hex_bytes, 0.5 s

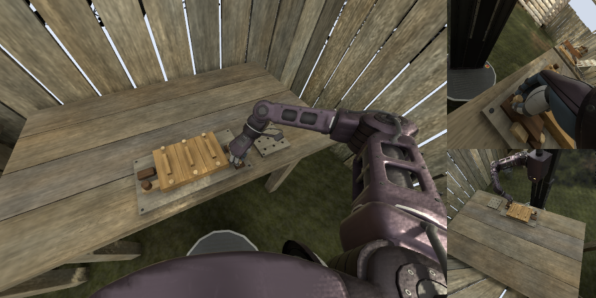R 60 483 288, 0 100 0, -78 0 -63, 12, tips 13 28 105, 20 53 105, 5 52 105, -8 35 51, -18 34 46. Base. Camera 536, 0 82 58, 100 0 0

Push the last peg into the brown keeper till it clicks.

80B7CE843800800800FFF8138D87A27FB7847D97F479B7D280180C7E7800800800800800800
